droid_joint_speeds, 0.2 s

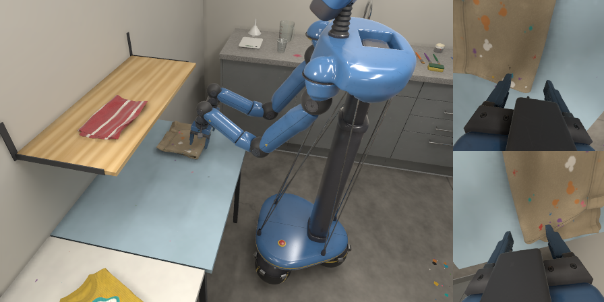R joints -12 26 91 1 -108 -78, 595 -105 842, 16 5 -99, 99 0 16, 70. L joints -17 27 89 0 -106 -73, 594 59 841, 16 -5 -99, -99 -1 -16, 70. Torso joints 597. Base. Camera 193 1322 1851, 15 -77 -62, -98 -22 2

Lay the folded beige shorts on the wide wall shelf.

[0.01, 0.00, -0.10, 0.03, 0.01, 0.01, 0.32, 0.01, 0.02, -0.12, 0.02, 0.01, 0.00, 0.29, 0.000, 0.000, 0.000, 0.00]
